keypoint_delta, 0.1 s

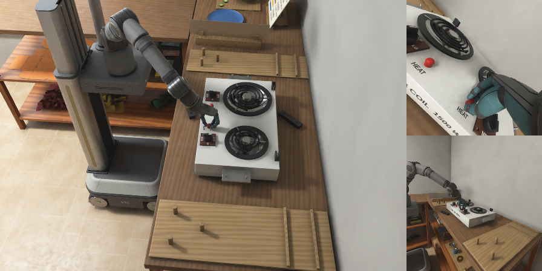R 19 1043 997, 0 100 0, 100 0 -9, 9, tips 13 28 105, 18 48 105, 4 49 105. Base. Camera 1140, 0 74 67, 100 0 0

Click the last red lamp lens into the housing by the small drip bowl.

R500504500508501499491501500t500508498i499495498m500496498 B500500500
